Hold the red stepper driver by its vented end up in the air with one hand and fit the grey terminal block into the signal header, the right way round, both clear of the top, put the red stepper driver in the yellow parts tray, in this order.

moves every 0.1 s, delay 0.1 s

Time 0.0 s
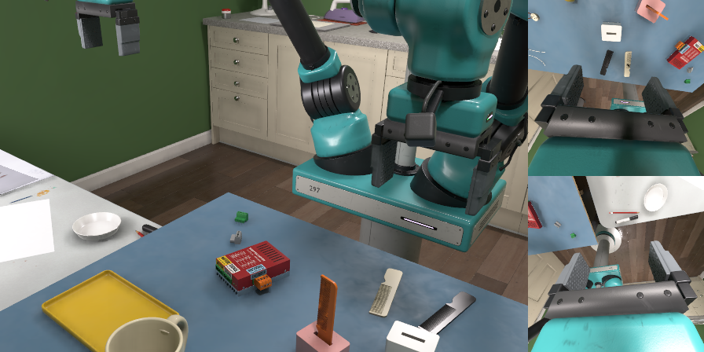C525 R431540478499600500421499561094 L544560375500600500421500561094

hold
R502502498
R506504495499501501500
R514509489498502502500
R522515483496503503500
R529520477495504504500
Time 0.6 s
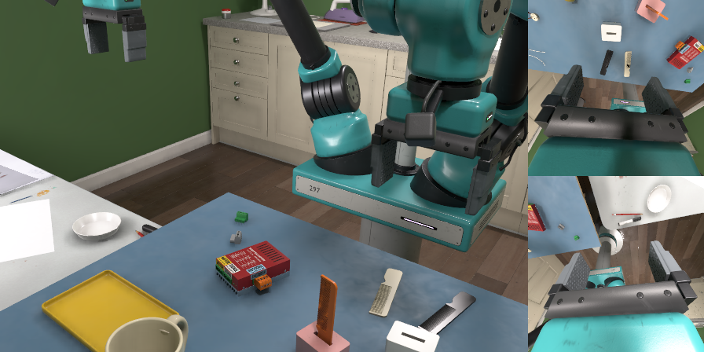C525 R436544473497600497423499563094 L544560375500600500421500561094

R534523473495504504500
R536525471494504505500
R537526471494505505500
R538525471494505505500
R536526471494504505500
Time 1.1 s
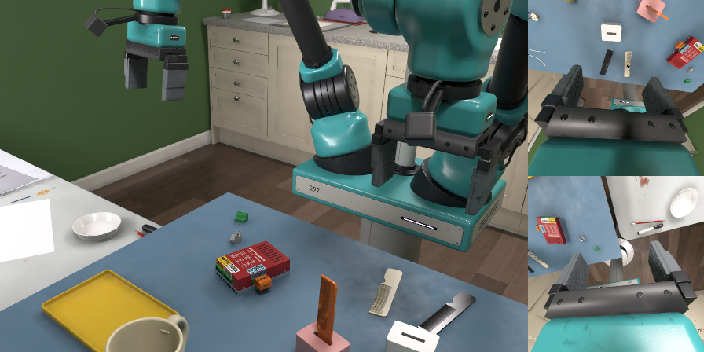C525 R456557458487598488429499570094 L544560375501600500421500561094

R536525471494504506500
R537526471494505506500
R537526471494505505500
R536525471495504505500
R536525471495504506500
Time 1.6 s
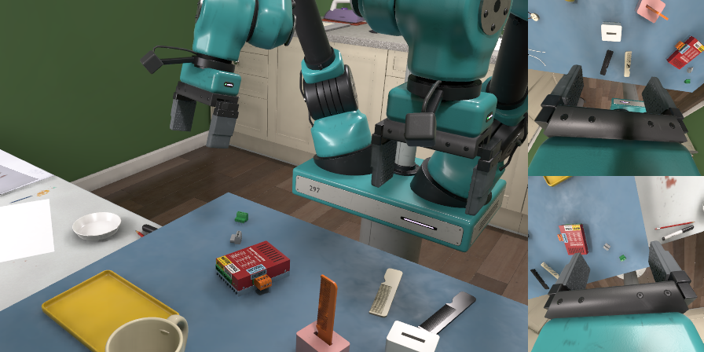C525 R476571442475595479435499576094 L544560375500600500421500561094

R536526471495505506500
R536526471495505506500
R537526471495504506500
R533526474495504506500
R529529477496504505500
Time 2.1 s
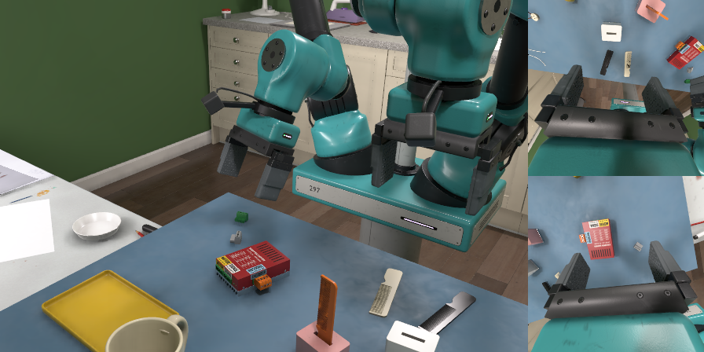C525 R495585426462589474442499581094 L544560375500600500421500561094

R520529484497502503500
R512529490498501502500
R505523496
R502516498
R500508500
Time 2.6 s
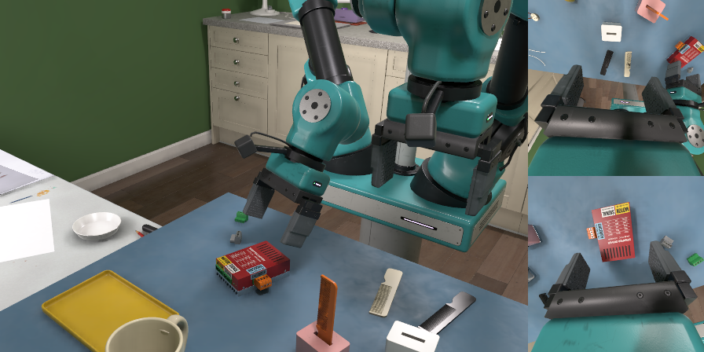C525 R502598421459587472444500583094 L544560375500600500421500561094

hold
hold
hold
R499502499
R498505498
R497510498
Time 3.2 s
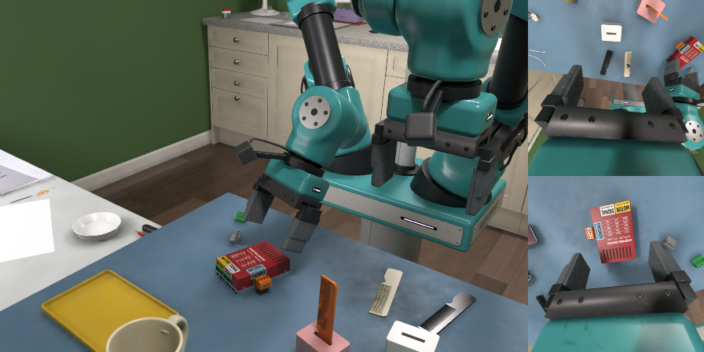C525 R501600421459587472444500583094 L544560375500600500421500561094

R497515498499500500500
R497519498
R498519498
R500516499
R500512500
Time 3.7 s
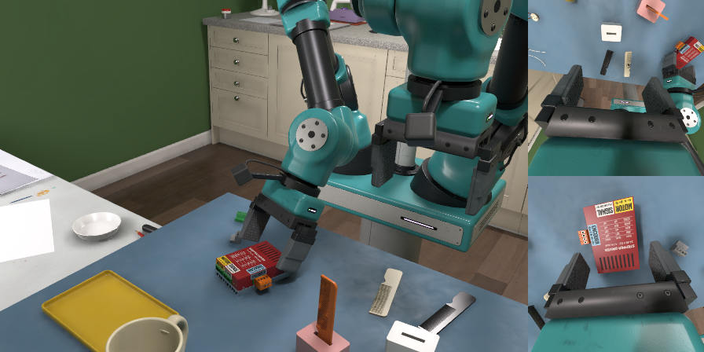C525 R500609420459587471444501583094 L544560375500600500421500561094

R500508500
R499504500
hold
R500500500
R501500500500500500460
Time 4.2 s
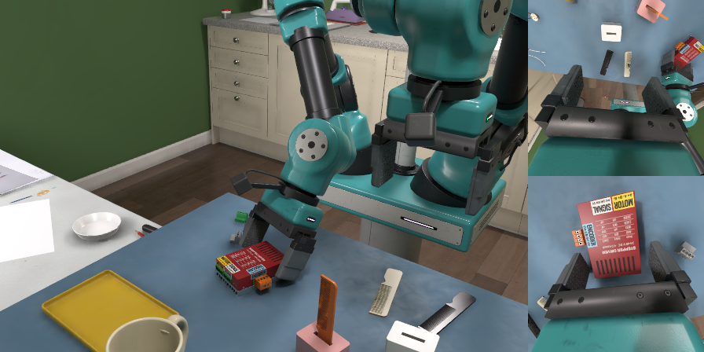C525 R500611420459587471444501583094 L544560375500600500421500561094

R500500500500500500460
R500500500500500500460
R500500500500500500460
R500500500500500500460
R500500500500500500490
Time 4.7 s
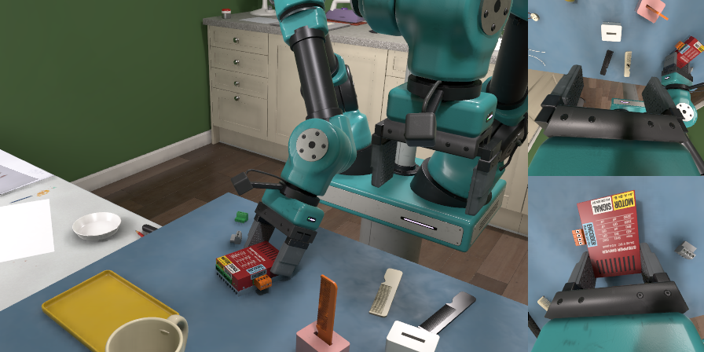C525 R500611420459587471444501583066 L544560375500600500421500561094

R500500500500500500490
R500500500500500500490
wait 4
R500497500
R500493500
R500484500
R500478500
R498477500500497501500
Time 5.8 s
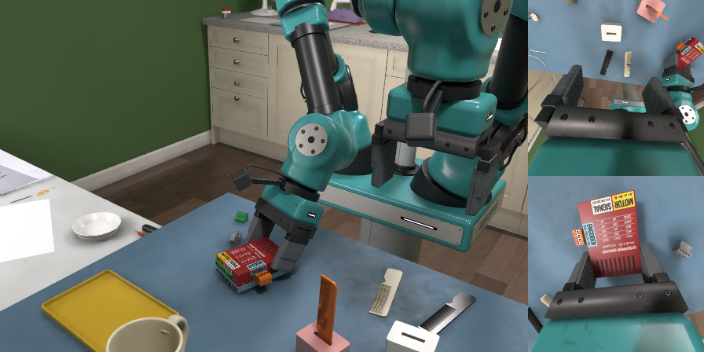C525 R500607420459587471444501583066 L544560375500600500421500561094

R495479500501493502500
R491484500501488502500
R489490500502485502500
R487494500502483502500
R487495500502483502500
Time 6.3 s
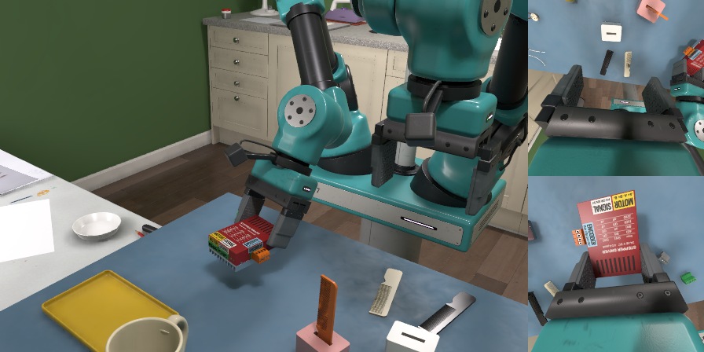C525 R496599420463586466429497570066 L544560375500600500421500561094

R487495501501482503500
R487495501501482503500
R487496501501482503500
R486495501501482503500
R486494501501482503500
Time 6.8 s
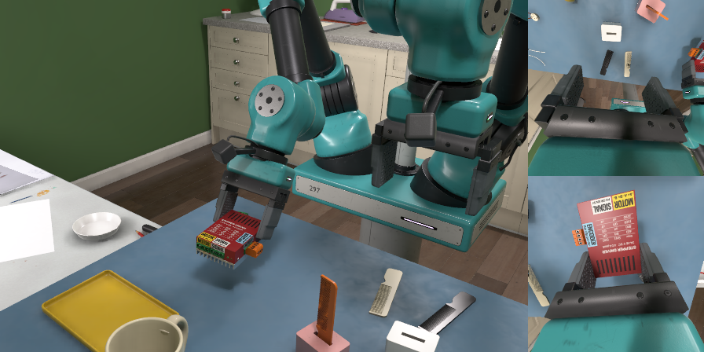C525 R489597420471586457410491542066 L544560375500600500421500561094

R487495500501482503500
R487495500500482503500
R487495501500482503500
R487495501500482503500
R488495500500482503500 L500500500500500500460
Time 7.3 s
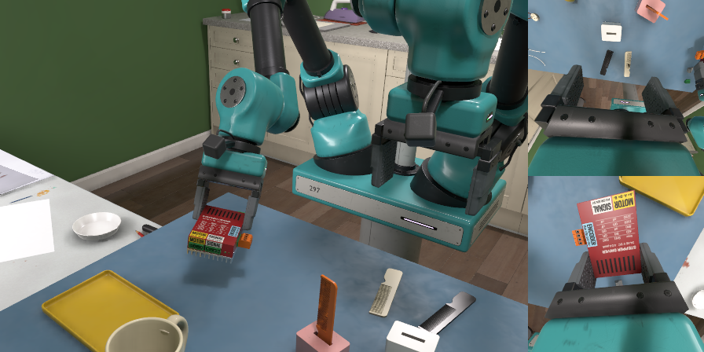C525 R482594421483585451402485508066 L544560375500600500421500561094

R487495501500483503500 L497502503500501500460
R488495501500484503500 L495503507500503500460
R489495501499484503500 L490506513501506499460
R489496501499484503500 L484510520501509499500
R488496501499484504500 L478514527501512499500
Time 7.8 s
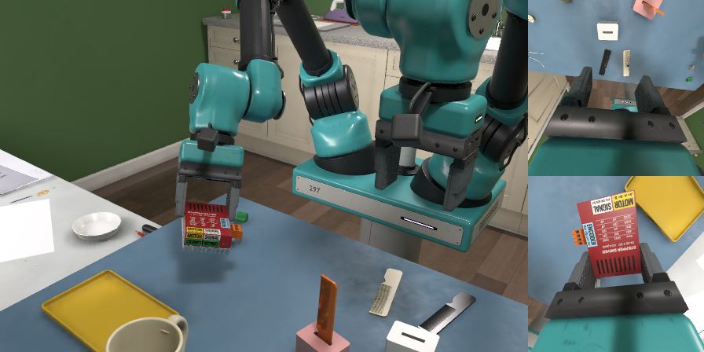C525 R475592421495584447405480478066 L540562380501600501425500566059

R489495501499483503500 L475515532502514498500
R488495501499483503500 L472517536502516498500
R488495501499483503500 L471518537502516498500
R488495501498482503500 L471519538502517498500
R487495501498481503500 L469519538501517498500
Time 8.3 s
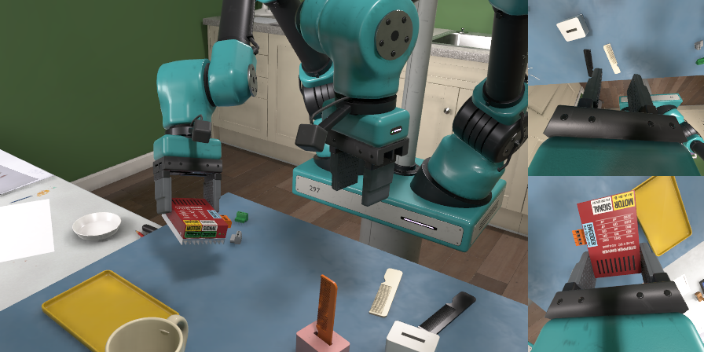C525 R469590422507584445417474450066 L526571398505600503446500584042

R488495501498481502500 L469518538501517498500
R488495501498481502500 L470519538501517497500
R487495502497482502500 L470519538501517497500
R487495502497482502500 L470519539501517497500
R487496502497481502500 L469519538501517498500
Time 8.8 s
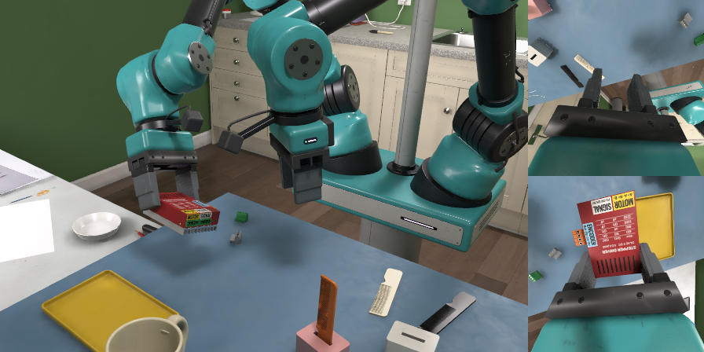C525 R462588423522582447441468426066 L509581419511599502476501597042

R487495502497481502500 L469519539501517498500
R487495502497482501500 L471520537501517497500
R489496502497484501500 L475523532500515497500
R490497502498487501500 L480525524500511499500
R493497501498491501500 L487526516500507500500
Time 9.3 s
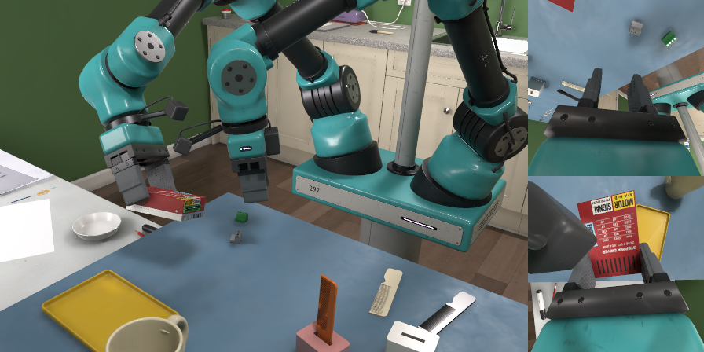C525 R455585424536581453469463413066 L494593438517599499506500600042

R497499500499495500500 L493525508500504499500
L497518504
R499499500 L499510501
hold
L500501500
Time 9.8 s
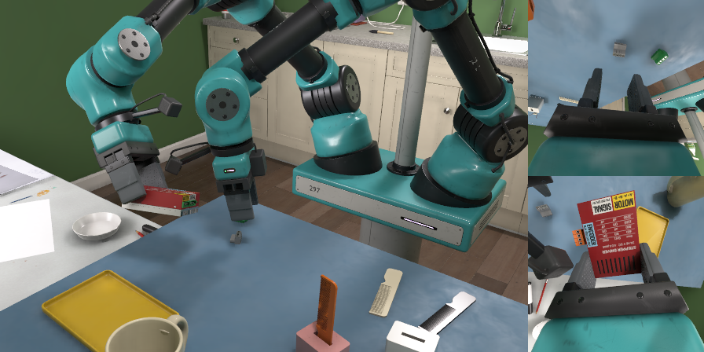C525 R454585424539580455475462411066 L492602441517598498511500599042

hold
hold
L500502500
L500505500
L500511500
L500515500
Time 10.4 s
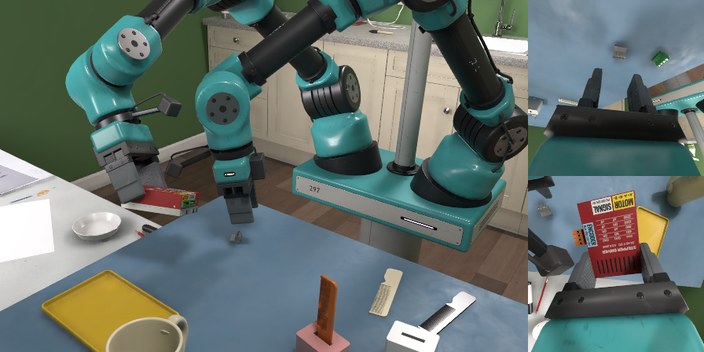C525 R454585424539580455475462411066 L492605441517598498511500599042

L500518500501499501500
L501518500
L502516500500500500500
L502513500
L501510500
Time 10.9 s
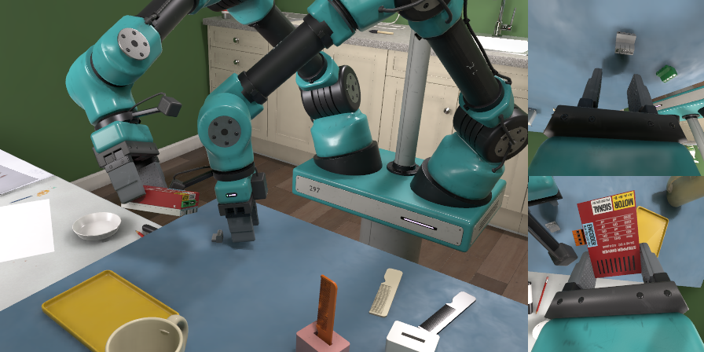C525 R454585424539580455475462411066 L492613441517599499510500599042

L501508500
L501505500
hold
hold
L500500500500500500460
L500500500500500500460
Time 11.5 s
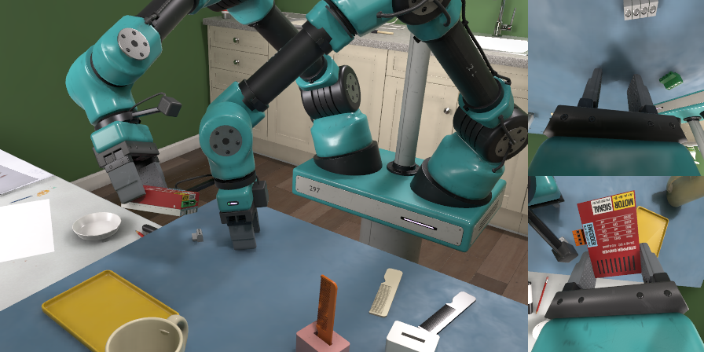C525 R454585424539580455475462411066 L493616441517599499510500599042

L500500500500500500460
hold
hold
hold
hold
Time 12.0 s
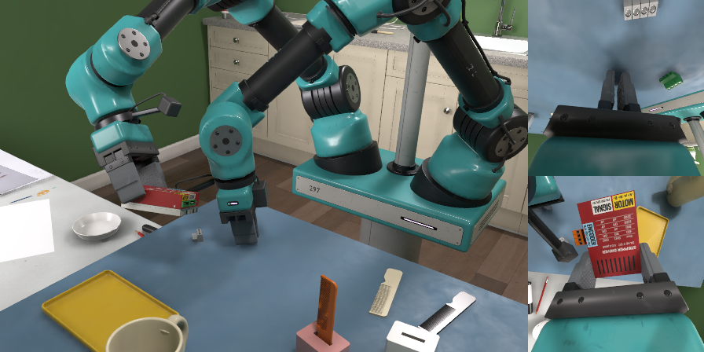C525 R454585424539580455475462411066 L493616441517599499510500599000

hold
hold
hold
R499500499500499499500 L499498500500500500540
R497500496 L497495501500500500540
R493500492 L494490501500499500540
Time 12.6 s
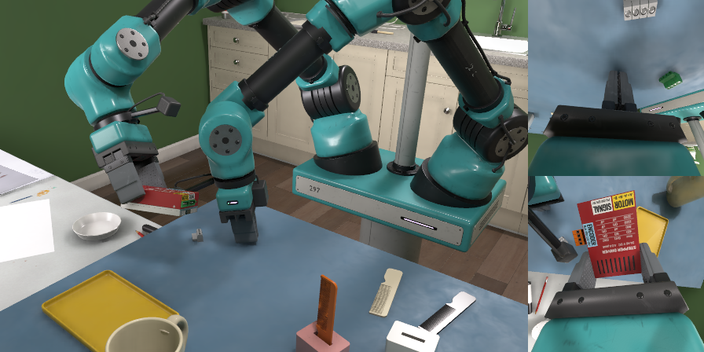C525 R453585423540580455475462411066 L492615441517599499510500599011

R490500488 L491486502500498500500
R489500487 L487485502500494500500
R490500487500499500500 L484486503500491500500
R493500490 L480488504500488500500
R496500494 L478491505500486500500
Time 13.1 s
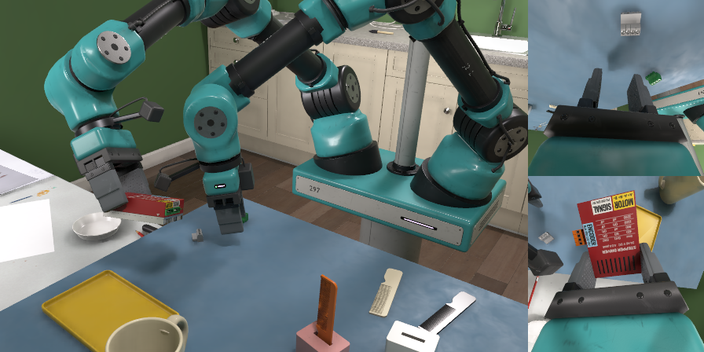C525 R448585417540580456476463410066 L484607443517599501497500600042

L479493504500487500500
L481494503500489500500
R500499500 L486496502500492500500
L490498501500496500500
L494499501500498500500
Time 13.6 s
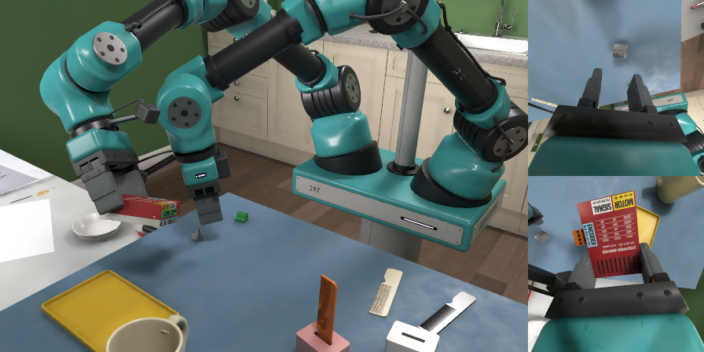C525 R448585416540580456476463410066 L475605444517599504480500598042

hold
L499500500
hold
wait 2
L500502499
L500505499
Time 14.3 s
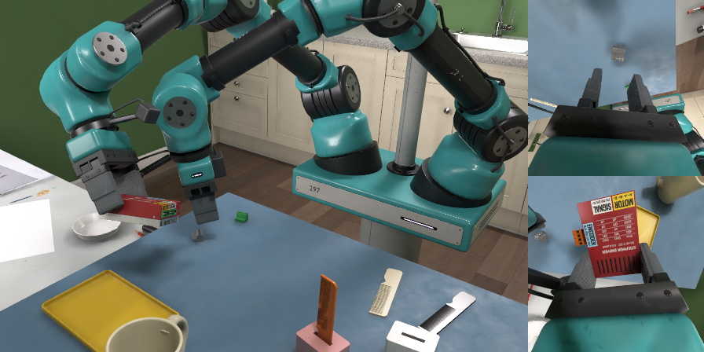C525 R448585416540580456476463410066 L475605444517599504479500598042

L500511499
L500515500
L501518500
L502517500
L502513500
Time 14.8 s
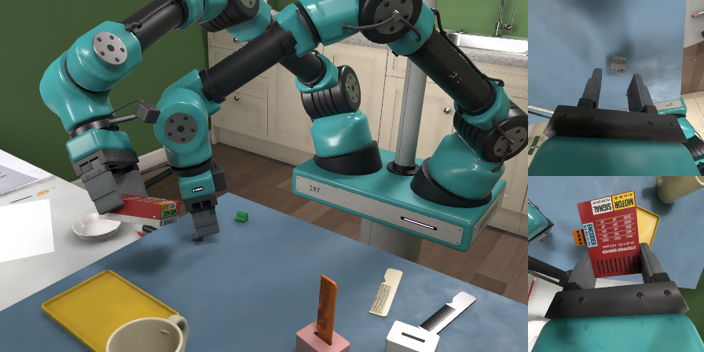C525 R448585416540580456476463410066 L475613444517599504479500598042

L501509500
L500506500
L501503500
hold
L500500500
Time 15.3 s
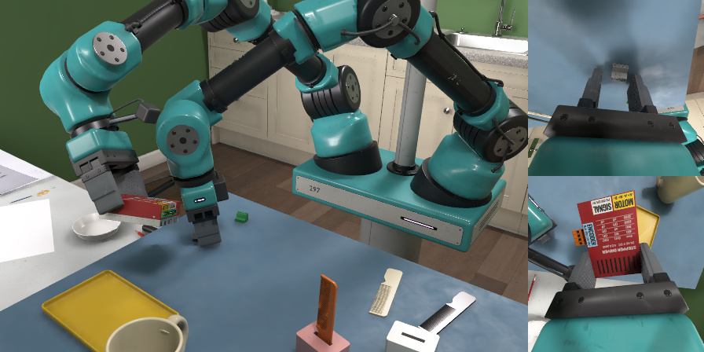C525 R448585416540580456476463410066 L475616444517599504479500598042

L500500500500500500460
L500500500500500500460
L500500500500500500460
L500500500500500500467
hold
hold
